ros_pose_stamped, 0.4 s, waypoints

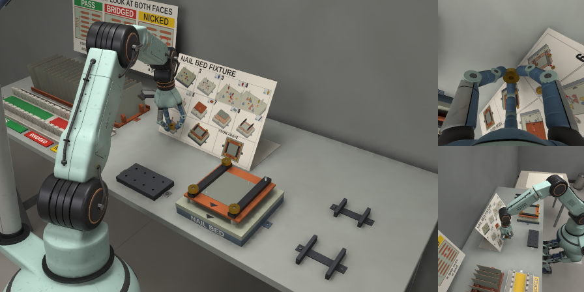R 497 206 79, 0 0 -100, 100 1 0, 22, tips 0 -18 146, 17 9 145, -17 10 146. Base. Camera -411 -712 853, 65 51 -56, 60 -80 -4
pose: {position: {x: 0.4967, y: 0.2060, z: 0.0792}, orientation: {x: 0.703, y: 0.711, z: 0.000, w: 0.003}}
gripper: {position: 0.0220}
thumb: {thumb_x: 0.0000, thumb_y: -0.0179, thumb_z: 0.1456}
index: {index_x: 0.0167, index_y: 0.0094, index_z: 0.1453}
middle: {middle_x: -0.0171, middle_y: 0.0102, middle_z: 0.1461}
base: {forward: 0.0000, left: 0.0000, turn_left: 0.000}

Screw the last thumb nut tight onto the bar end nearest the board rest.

pose: {position: {x: 0.4791, y: 0.1083, z: 0.0959}, orientation: {x: 0.504, y: 0.864, z: -0.004, w: 0.001}}
gripper: {position: 0.0075}
thumb: {thumb_x: 0.0000, thumb_y: 0.0013, thumb_z: 0.1349}
index: {index_x: -0.0073, index_y: -0.0026, index_z: 0.1313}
middle: {middle_x: 0.0082, middle_y: -0.0043, middle_z: 0.1289}
base: {forward: 0.0000, left: 0.0001, turn_left: 0.000}
